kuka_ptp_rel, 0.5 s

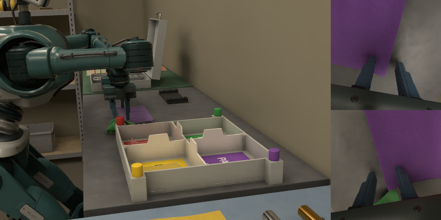R joints 93 15 -99 116 88 -81 10, 319 7 20, 0 2 -100, 100 1 0, 35. L joints 94 58 -102 135 86 -83 -12, 315 197 20, -1 0 -100, -100 -1 1, 35. Torso joints 306. Base. Camera 232 -1376 401, 17 95 -25, 98 -19 -4

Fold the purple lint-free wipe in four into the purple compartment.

R: PTP_REL {A1 0.67, A2 -0.39, A3 0.91, A4 3.79, A5 0.48, A6 -0.73, A7 4.12}
R: GRIP(43.8)
L: PTP_REL {A1 0.74, A2 1.41, A3 0.84, A4 4.51, A5 0.81, A6 -1.12, A7 3.00}
L: GRIP(43.9)
